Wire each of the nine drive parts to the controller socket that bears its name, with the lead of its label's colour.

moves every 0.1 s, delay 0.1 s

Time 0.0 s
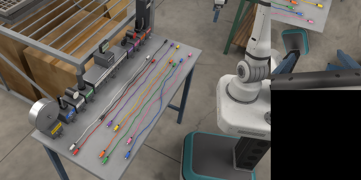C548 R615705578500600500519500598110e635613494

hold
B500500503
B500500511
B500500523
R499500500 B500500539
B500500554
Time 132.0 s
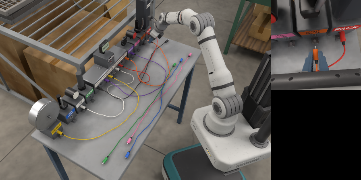C548 R525769602464591522552500585012e579676512

hold
R500499500
hold
R499501501
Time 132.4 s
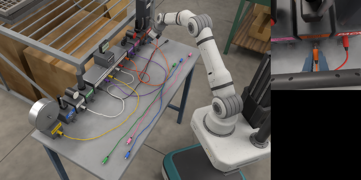C548 R522771603463591521550500587012e578678514

R496501503
R492501505
R491501506
R492500506
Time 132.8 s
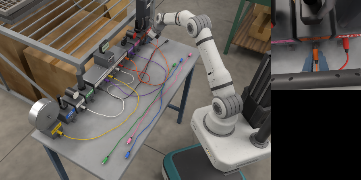C548 R521771604464591521550500586012e577680515

R494499505
R494500504
R494499503
R492499504
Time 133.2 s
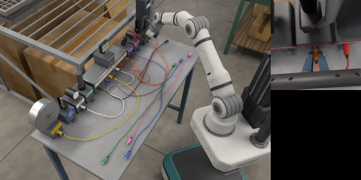C548 R519771606464591521550500586012e575682516

R491500505
R490501506501500501500
R489501507
R489501507
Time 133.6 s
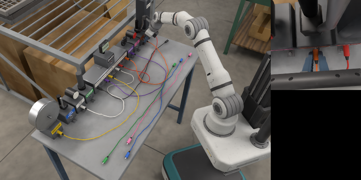C548 R517771606464591520550501587012e574684517

R493501504
R496501502
R498501501
R500501500
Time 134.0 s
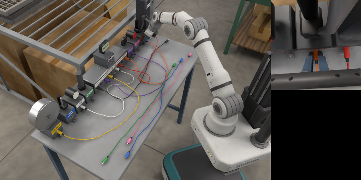C548 R517771607464591520550500587012e574684517

hold
hold
R501501499
R501501499500500500510
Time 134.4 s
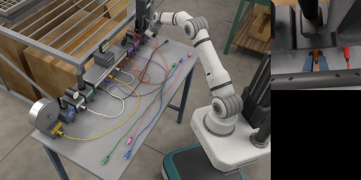C548 R517771606463591521550500587012e574683516

hold
hold
hold
R501498500
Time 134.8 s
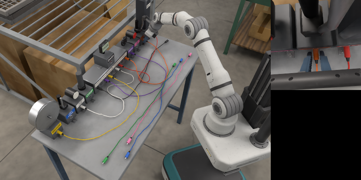C548 R517771606463591521550500586022e574683516

R504491498500501500500
R507484495500503500500
R514476489500508500500
R519475483500513500500
